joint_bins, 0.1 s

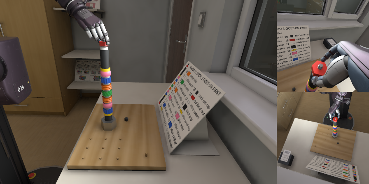R joints 162 14 -125 112 111 -77 143, 434 -35 391, 36 21 -91, 51 -86 0, 26, tips 13 12 104, 13 66 106, 5 36 62, -8 34 55, -18 33 50. Torso joints 535. Base. Camera 450 -653 472, 17 90 -41, 98 -17 2

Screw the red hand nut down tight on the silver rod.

127 134 130 132 123 133 121 84 128 128 128 128 128 128 128 128 128 128 128 128 128 128 128 128 128 128 128
